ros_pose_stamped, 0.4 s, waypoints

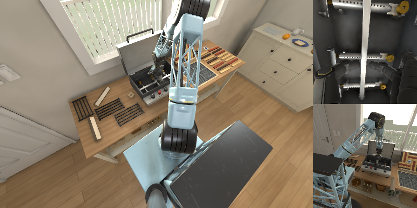R 637 -328 119, 8 0 -100, 100 -5 8, 21, tips 0 -24 158, 30 106 170, 0 20 160, -30 105 171. Base. Camera -5 162 956, 42 -32 -85, -60 -80 0
pose: {position: {x: 0.6365, y: -0.3276, z: 0.1191}, orientation: {x: 0.722, y: 0.690, z: 0.029, w: 0.030}}
gripper: {position: 0.0212}
thumb: {thumb_x: 0.0000, thumb_y: -0.0244, thumb_z: 0.1579}
index: {index_x: 0.0303, index_y: 0.1061, index_z: 0.1704}
middle: {middle_x: 0.0000, middle_y: 0.0201, middle_z: 0.1597}
ring: {ring_x: -0.0303, ring_y: 0.1048, ring_z: 0.1709}
base: {forward: 0.0000, left: 0.0000, turn_left: 0.000}

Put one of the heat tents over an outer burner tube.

pose: {position: {x: 0.6372, y: -0.3281, z: 0.1214}, orientation: {x: 0.722, y: 0.690, z: 0.029, w: 0.029}}
gripper: {position: 0.0259}
thumb: {thumb_x: 0.0000, thumb_y: -0.0254, thumb_z: 0.1579}
index: {index_x: 0.0303, index_y: 0.1238, index_z: 0.1577}
middle: {middle_x: 0.0000, middle_y: 0.0231, middle_z: 0.1597}
ring: {ring_x: -0.0303, ring_y: 0.1239, ring_z: 0.1576}
